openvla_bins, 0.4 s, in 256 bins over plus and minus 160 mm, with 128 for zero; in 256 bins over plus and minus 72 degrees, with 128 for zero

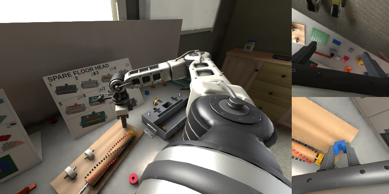R -104 119 559, 0 82 57, -20 -56 81, 26. L -269 181 -64, 0 82 57, -51 49 -71, 110. Base. Head -59 35. Camera 457, 0 -82 -57

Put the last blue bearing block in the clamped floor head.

140 92 101 128 124 126 50 128 128 128 128 128 128 255 128 128 128 128 128
